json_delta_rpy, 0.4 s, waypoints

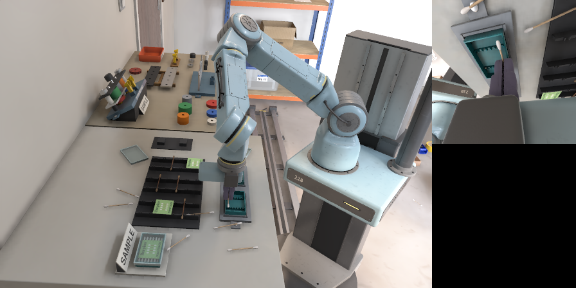R 508 -85 43, 0 0 -100, 66 -75 0, 1. Camera 1060 328 639, -64 -54 -54, -67 74 5

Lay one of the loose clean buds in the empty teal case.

{"arm": {"position": {"x": -0.2, "y": 0.0, "z": -6.5}, "rotation": {"roll": 0.0, "pitch": -0.1, "yaw": -0.5}, "grip": 0.00}}
